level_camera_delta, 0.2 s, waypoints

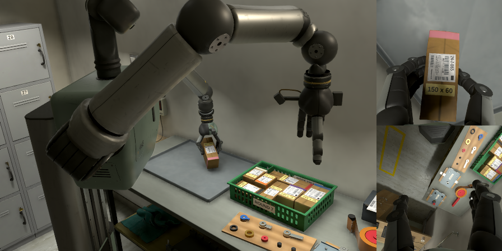R 280 392 804, 0 100 0, 18 0 98, 126, tips 0 -75 145, 23 74 147, 0 74 147, -23 74 147. L 53 786 1608, 4 99 -16, -98 0 -20, 53, tips 0 38 145, 23 -31 147, 0 -32 147, -23 -32 147. Base. Camera 869, -3 37 93, 100 7 0

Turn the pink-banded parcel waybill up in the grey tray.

R500500500500500500500 L503514497477493495485t500487498i500507499m500507499r500508499 B500500500
